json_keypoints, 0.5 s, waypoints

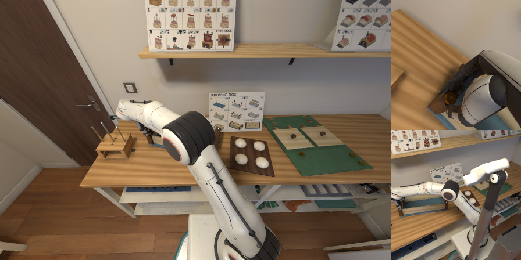R 637 472 1016, -1 -1 -100, 100 -3 -1, 31, tips 17 40 176, 35 92 178, 9 92 178, -14 59 84, -31 58 74. Base. Head 0 44. Camera 23 159 1615, 72 0 -69, 0 -100 0
{"arm": {"points": [637.2, 473.4, 1135.8, 611.2, 472.4, 1015.9, 661.9, 471.0, 1015.7], "thumb": [17.1, 40.2, 176.4], "index": [34.8, 91.9, 178.4], "middle": [9.0, 92.4, 178.3], "ring": [-14.1, 59.0, 83.5], "little": [-31.5, 58.3, 74.0]}, "base": [0.0, 0.0, 0.000], "head": [0.001, 0.767]}

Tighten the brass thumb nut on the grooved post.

{"arm": {"points": [636.8, 471.0, 1135.3, 615.1, 457.4, 1015.4, 657.4, 484.1, 1015.2], "thumb": [21.2, 40.9, 176.8], "index": [34.9, 92.5, 178.4], "middle": [9.0, 92.8, 178.3], "ring": [-14.1, 57.2, 92.3], "little": [-29.7, 55.1, 83.9]}}
